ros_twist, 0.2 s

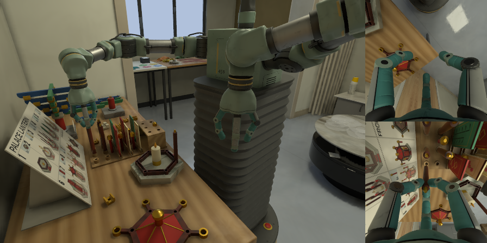R 626 -265 190, 0 0 -100, -76 65 0, 9, tips 0 -13 145, 10 6 146, -10 6 146. L 368 243 240, 0 0 -100, -92 39 0, 62, tips 0 39 147, 33 -20 147, -34 -19 147. Base. Camera 799 552 532, -57 -71 -41, -78 63 -2

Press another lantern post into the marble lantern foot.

right_twist: {linear: {x: 0.000, y: 0.001, z: 0.182}, angular: {x: 0.00, y: 0.00, z: 0.00}}
right_gripper: {position: 0.029}
right_thumb: {thumb_x: 0.000, thumb_y: 0.000, thumb_z: 0.000}
right_index: {index_x: 0.000, index_y: 0.000, index_z: 0.000}
right_middle: {middle_x: 0.000, middle_y: 0.000, middle_z: 0.000}
left_twist: {linear: {x: 0.000, y: 0.000, z: 0.000}, angular: {x: 0.00, y: 0.00, z: 0.00}}
left_gripper: {position: 0.062}
left_thumb: {thumb_x: 0.000, thumb_y: 0.000, thumb_z: 0.000}
left_index: {index_x: 0.000, index_y: 0.000, index_z: 0.000}
left_middle: {middle_x: 0.000, middle_y: 0.000, middle_z: 0.000}
cmd_vel: {linear: {x: 0.000, y: 0.000}, angular: {z: 0.00}}
